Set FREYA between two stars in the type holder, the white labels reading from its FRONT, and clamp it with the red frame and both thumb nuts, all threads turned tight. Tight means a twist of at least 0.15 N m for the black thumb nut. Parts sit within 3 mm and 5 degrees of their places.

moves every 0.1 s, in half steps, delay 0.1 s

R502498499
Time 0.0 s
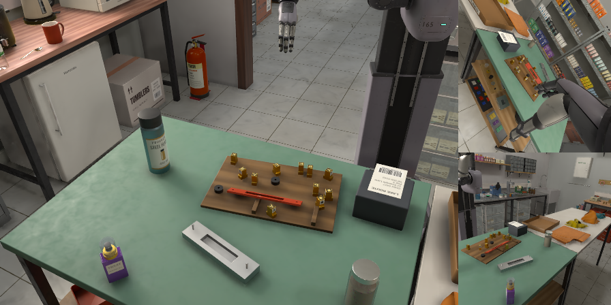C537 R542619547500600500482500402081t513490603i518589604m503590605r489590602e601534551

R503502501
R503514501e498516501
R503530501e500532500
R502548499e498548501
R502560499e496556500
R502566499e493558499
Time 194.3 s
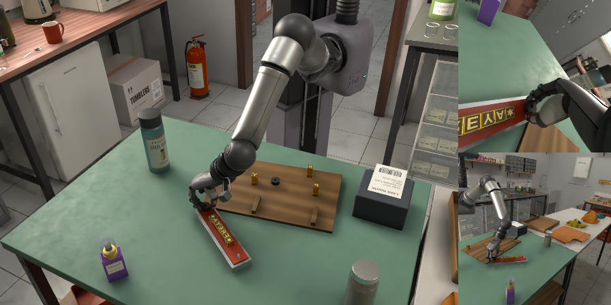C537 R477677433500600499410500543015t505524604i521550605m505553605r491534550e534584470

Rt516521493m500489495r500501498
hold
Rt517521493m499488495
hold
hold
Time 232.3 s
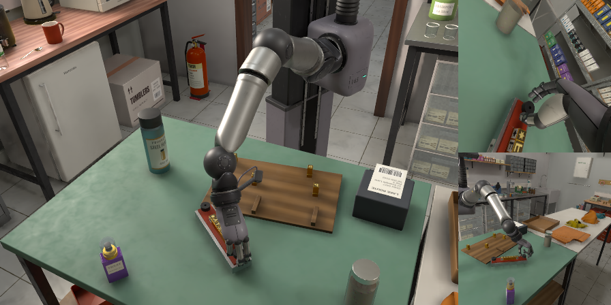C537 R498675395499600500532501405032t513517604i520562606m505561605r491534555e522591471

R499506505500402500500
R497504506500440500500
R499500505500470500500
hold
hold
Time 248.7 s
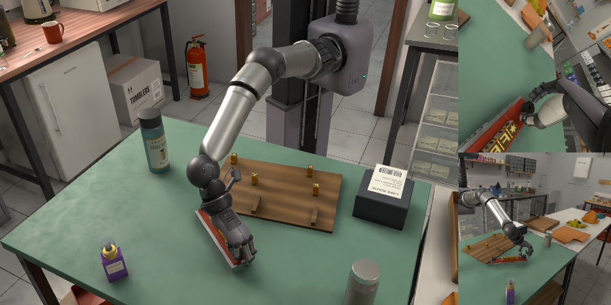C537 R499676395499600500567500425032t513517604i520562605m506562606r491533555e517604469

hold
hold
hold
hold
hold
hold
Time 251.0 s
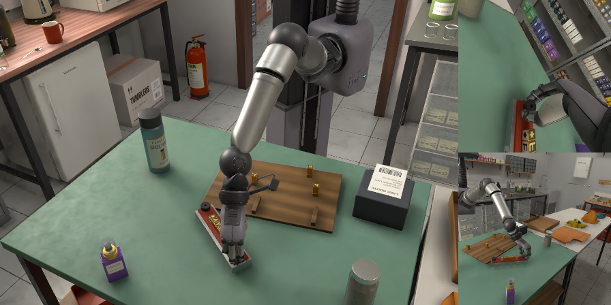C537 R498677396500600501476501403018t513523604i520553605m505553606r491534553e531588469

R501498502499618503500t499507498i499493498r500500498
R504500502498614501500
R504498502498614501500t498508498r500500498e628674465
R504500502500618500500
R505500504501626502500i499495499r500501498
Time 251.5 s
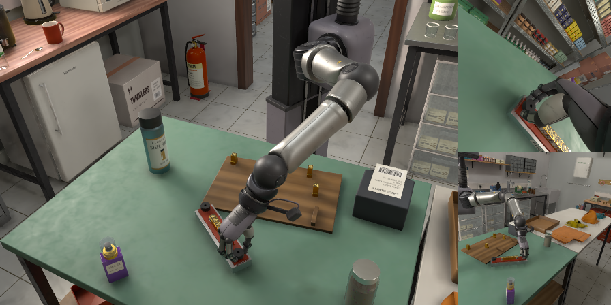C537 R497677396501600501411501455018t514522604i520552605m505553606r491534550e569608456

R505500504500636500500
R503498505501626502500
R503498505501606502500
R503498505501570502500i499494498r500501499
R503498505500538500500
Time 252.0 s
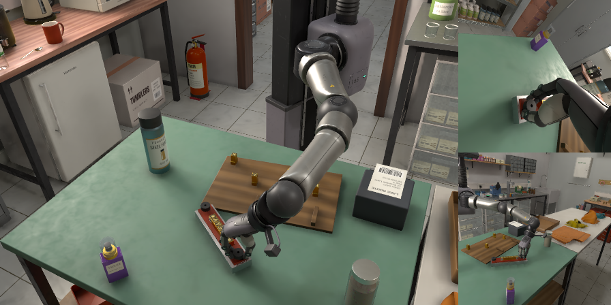C537 R497677396500600501408500538017t513523604i520552606m505553606r491535548e559627454

hold
hold
hold
R504498502499498498500t499507498i499495498r500501499
R504498502499496498500t500503499i500498499m500497499
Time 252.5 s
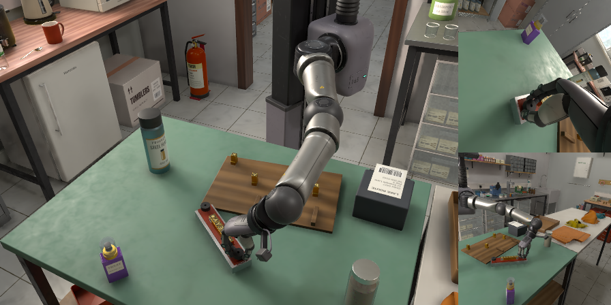C537 R497677396500600501412499548017t513523604i520552606m505553606r491535547e551627454

Rt500499500i500501500m500501500r500499500
R504498502499492498500t500498500i500502500m500502500r500499501
R504496502499474498500t500497500i500503500m500503500e548502500
R503494501499452498500t500496500i500503500m500504500
R503490501497418499500t500495500i500508500m500508499r500499503
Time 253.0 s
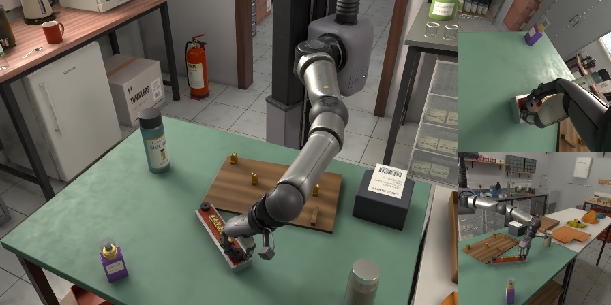C537 R498677396501600501409500541023t513520604i520555605m505556606r491535548e554627454

R501490502498390501500t499498500m500506499r500499505
R500490504498376501500i499504500m500503499e580432514
R499494505499376503500r500500504e531390517
R497496506500380504500r500500503
R498498504500384504500
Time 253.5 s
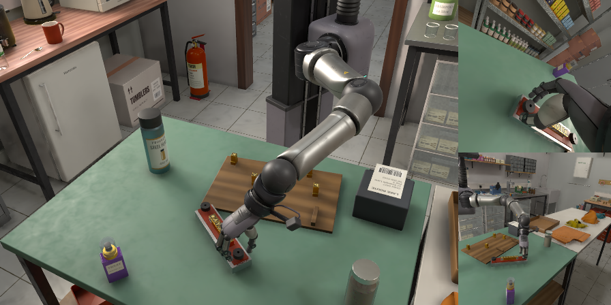C537 R498676395502600500407502464032t513517604i520562606m505562605r491534553e572617456

R500498504500386504500r500500502
R501496502501384502500
R503498501500378500500
R504498500498370501500e308474567
R506498499497362499500
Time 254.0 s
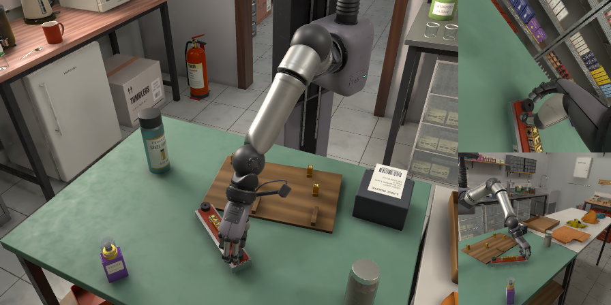C537 R498676396500600502465502406032t513517604i520562606m505562605r491534556e543588465

R506498499497356502500
R504500500498354501500
R501504502498368501500
R499506505500392500500
R495504507500428500500
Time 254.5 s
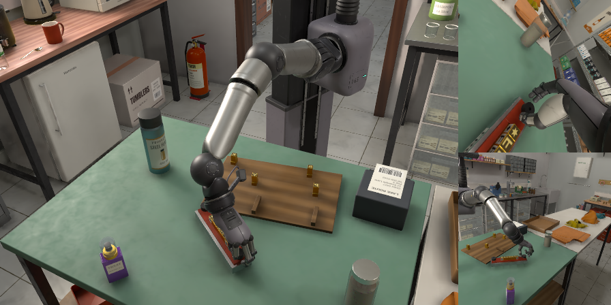C537 R499676395499600500561500421032t513517604i520562606m505562605r491534556e517599470

R497502506
R499498505500486500500
R502498503
hold
hold
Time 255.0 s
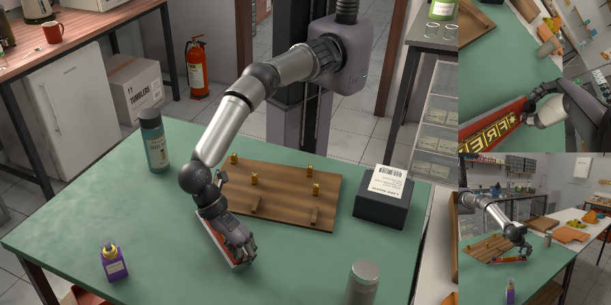C537 R498677396499600500578500438032t513517604i520562606m505562605r491534556e514610468

hold
R504498502500502500500t500505500i500494500m500495500
R504498502500504500500
R503496501500506500500i500494500m500495500
R503496501500508500500t500504500i500494500m500495500
R503498501500524500500t500499500i500494500m500495500
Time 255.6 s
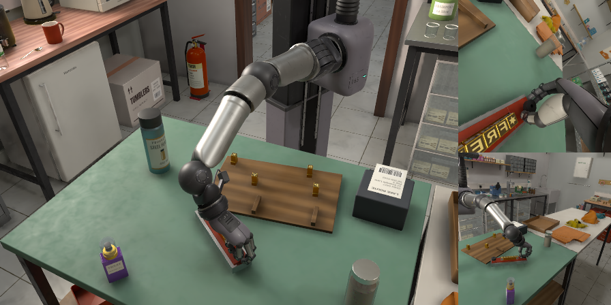C537 R498677396499600500577500436023t513521604i520556606m505557605r491534556e514610469

R503498501500546500500i500494500m500495500
R503498501500582500500i500499499m500495500e529414513
R501498502500614500500m500495500
R499498505501636502500t501502500i500499500m500499500
R499498505501644502500t501507499i500496500m500499499r500500499
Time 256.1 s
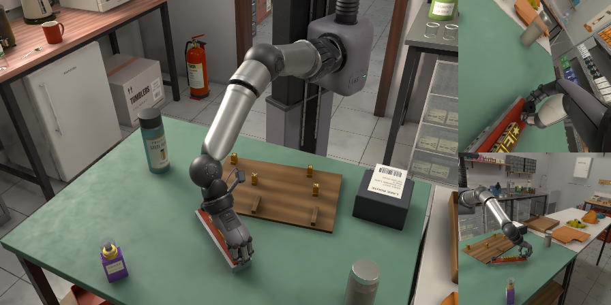C537 R498677395500600500546500411021t512518605i520551605m505551606r491534556e518597471

R500498507501640502500t502512498i499493499m500496498r500500497
R499498505501634502500t502509498m500494497
R499500505499626503500m499493497
R500500504498618501500t500506499r500500498
R504500502498614501500i499492497r500500498
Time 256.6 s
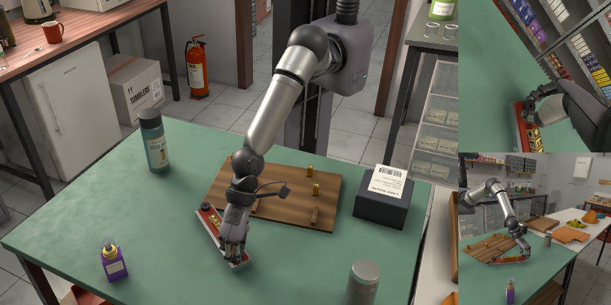C537 R497677395500600501450501413018t514522604i520552606m506553606r491534553e546589463

R504500502500616500500r500500498
R505502504503618501500
R505502504503626501500t499508498m500495498r500500498
R505500504501634502500
R506500506501626502500
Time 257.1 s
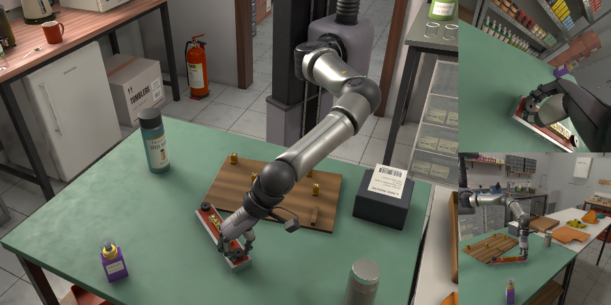C537 R497677395501600501402502480018t512521605i521551606m505552606r491534550e570619455

R506500506501608502500t502507498r500501498
R504500507501572502500
hold
hold
Rr500501499
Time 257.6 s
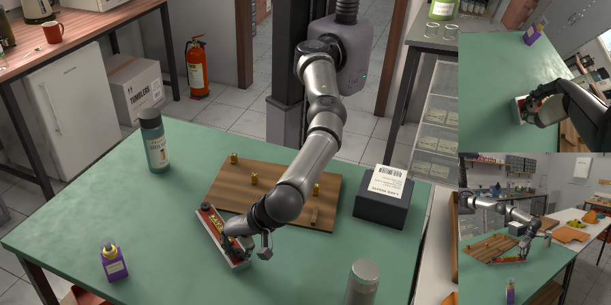C537 R497677396500600500412500547018t512521604i521551606m505552606r491535548e552627454

hold
hold
Rt500505500i499496499m500496499
R505500501499496498500t500501500i500499500m500499500
Rt500499500i500501500m500501500
R505500501499490498500t500498500i500502500m500502500
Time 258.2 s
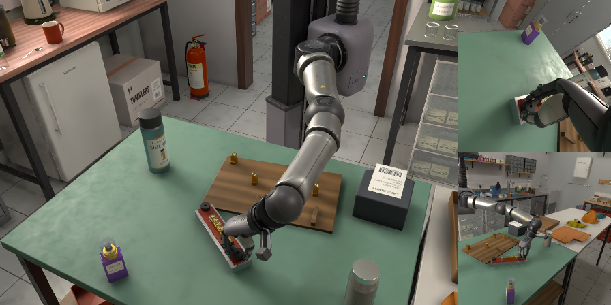C537 R497677396500600500412500548019t513520604i521552606m505552606r491536547e552627454

R505498501501474497500t500496500i500503500m500503500e541502499
R504494502501452497500t500494500i500506500m500507500r500499501
R503492501499418498500t500497500i500509499m500509499r500499504
R501490502500390500500t500501500i499508499m500506499r500498505
R500492504499376503500t500502500i499504499m500502499r500498505e574430513
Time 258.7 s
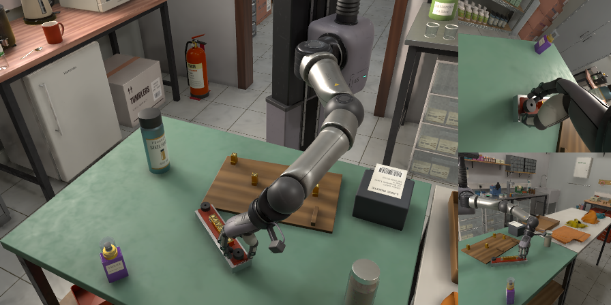C537 R498676395502600500402502517033t513516604i521560605m505561605r491535549e562626454

R499494505499376503500t500501500i499500500r500499505e531404514
R499496505499380503500m500499500
R498498504499384503500
R498498504500386504500
R499498503499384503500
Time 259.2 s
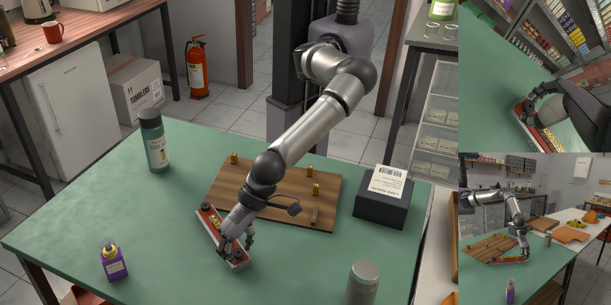C537 R498676396501600500424501435032t513517604i520562605m505561605r491534555e567604457

R503498501499378503500
R504498500498370501500
R506498499498362501500
R504498500498356501500
R503502501498354501500e418590501
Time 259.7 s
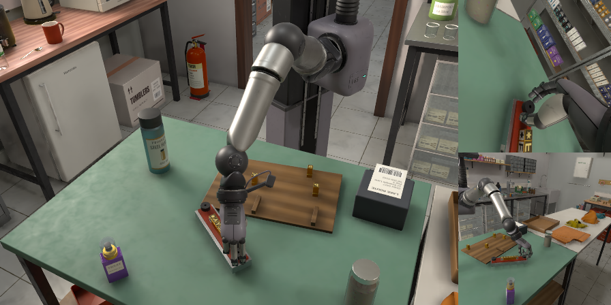C537 R498676395500600501505501400032t513517604i520562605m505561605r491534555e529588470

R502504503498370501500
R500506504500392500500
R499504505500428500500
R497500506500462500500
hold
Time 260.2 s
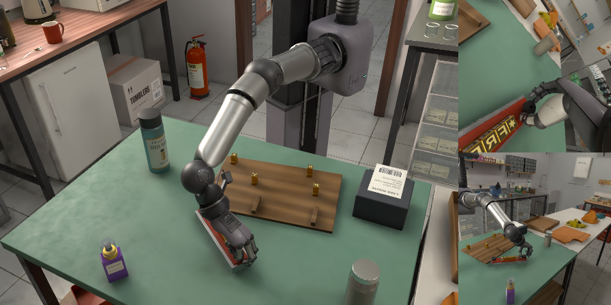C537 R498677395499600500576500435032t513517604i520562605m505561605r491534555e516608468

hold
hold
hold
R501498502500502500500t500505500i500495500m500496500
R502498503500504500500
Ri500495500m500496500
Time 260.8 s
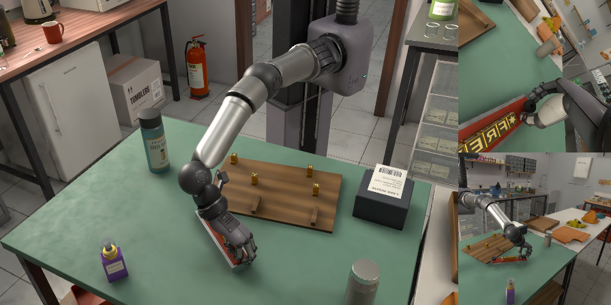C537 R498677396499600500578500437028t513519604i520559605m505559605r491534555e516610468

R504498502500508500500t500504500i500495500m500496500
R504498500500524500500t500504500i500495500m500496500
R504498500500548500500t500499500i500495500m500496500
R504496500500582500500t500499500i500495500m500495500
R501496502500614500500i499500500m500495500
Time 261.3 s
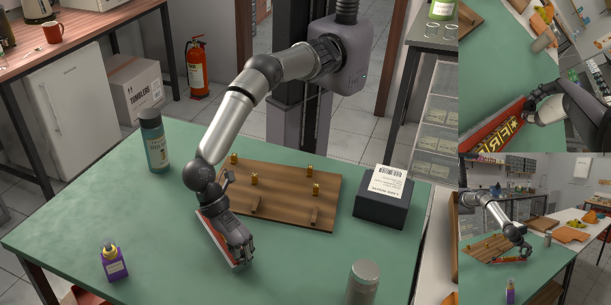C537 R498677395500600500566500425020t512520605i520552605m505554605r491534555e516605469

R499498503500636500500t501504500i500499500m501500500e568408505
R499498505501644502500t502510498i499498499m500500499r500500499
R499498505501640502500t502512497i499495498m500497498r500500497
R499498505501634502500t501510498
R498498504501626502500t501507498i499494498m500494497
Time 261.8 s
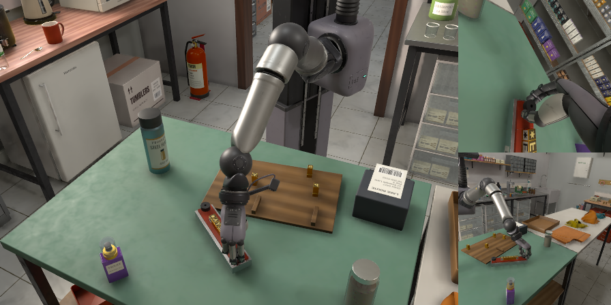C537 R498677396500600501476501403018t513523604i520552606m505554606r491534553e531588469

R499498503499618503500r500500498
R504498502499614503500t499507498r500500498
R504498502498614501500m499495498r500500498
R504500502500618500500t498505499i499495499m499496499r500500498e562660480
R504500502500626500500t499506499r500501498
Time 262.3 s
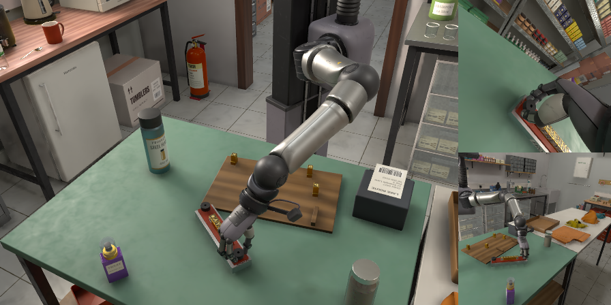C537 R498677395501600501411501455018t513523604i520552605m505553605r491534550e569608456

R505500504500636500500
R503498505501626502500t500507498i499494498m500494498r500501499
R503498505501608502500r500501499
R503498505501572502500
Rr500501499
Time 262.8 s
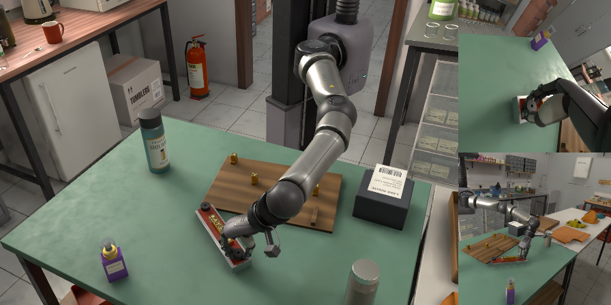C537 R497677395501600501408500539017t512523604i520552605m505554606r491535548e559627454

Rt501507499
R505498504
hold
hold
hold
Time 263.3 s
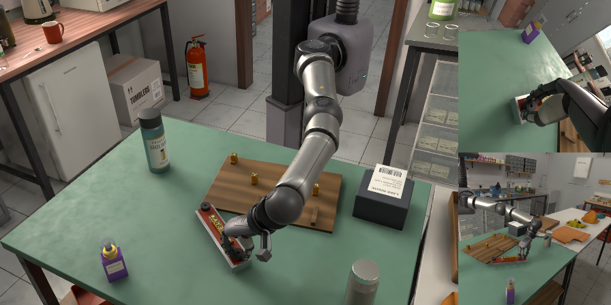C537 R497677396500600501413499548018t513523605i520552605m505553605r491536547e551628454

R504498502499498498500t499505499i499496499m500497499
R504498502499496498500t500501500i500499500m500499500
Rt500499500i500501500m500501500
R504498502499492498500t500498500i500502500m500502500
R504496502499476498500t500496500i500503500m500504500e546502499
R503494501499456498500t500495500i500507500m500506500r500500501
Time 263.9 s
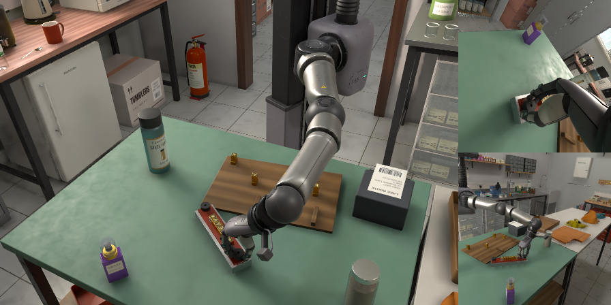C537 R498677396501600501411500546022t514521605i520554606m505555606r491536547e552627454

R503490501497422499500t499497500i499509500m500506500r500499504
R501490502498394501500i499506500r500498505
R502492503498376501500i500502500r500498506e584436514
R499494505499372503500e540400516
R497496506500376504500r500500503e478362517
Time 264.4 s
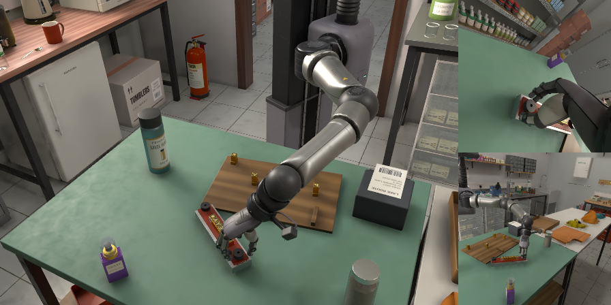C537 R498676395502600500402502483032t513517605i520562606m505562606r491534553e570622455

R496496505500382504500
R499498505500386504500
R502500503501386502500
R505502501498388501500
R506504499498400501500
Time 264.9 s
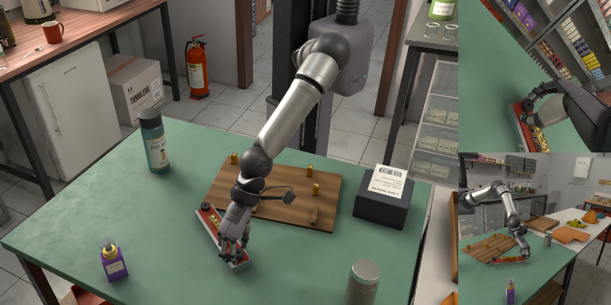C537 R497676396500600502448501415032t513517605i520562606m505562606r491534555e552592461

R503504498498420501500e384498539
R503502498498450501500
R503500501
hold
hold
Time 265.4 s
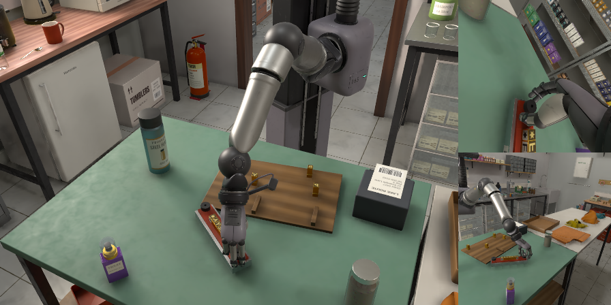C537 R498677396500600500490500400032t513517605i520562606m505562606r491534555e528588470

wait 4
R500498500
hold
R500498500
hold
hold
R501498502500502500500t500506500i500493500m500494500
R501498502500504500500
